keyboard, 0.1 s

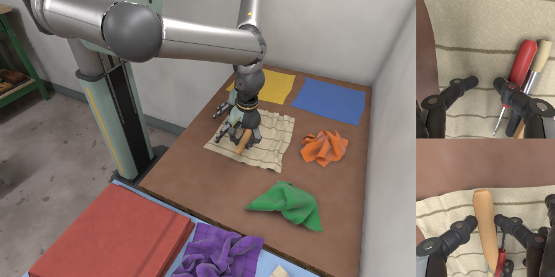R 101 572 562, -1 100 -1, -89 0 46, 19, tips 0 -19 145, 23 79 145, 0 18 147, -23 78 145. L 110 608 712, 1 100 0, 89 -1 -45, 18, tips 0 19 145, 23 -102 129, 0 -17 147, -23 -98 133. Base. Camera 1429, -1 70 71, 100 2 0

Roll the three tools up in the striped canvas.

R> x15
